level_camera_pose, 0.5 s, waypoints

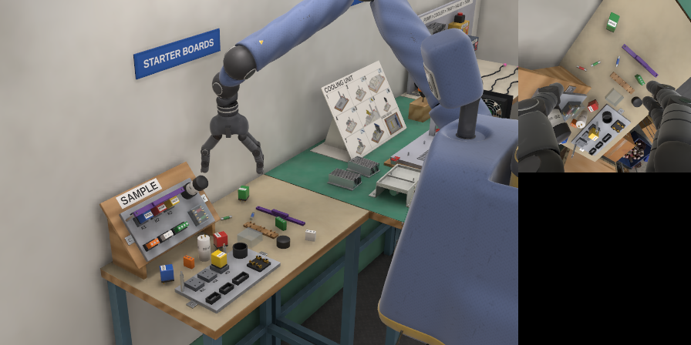R -90 862 1773, 3 100 8, 100 -3 -3, 142, tips 0 -83 177, 15 81 178, -15 81 178. Camera 1069, -1 45 89, 100 1 0
R478716693503600508600497497142t500500500i500500500m500500500

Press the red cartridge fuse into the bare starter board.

R469722708504599516592490537144t500498501m500501500
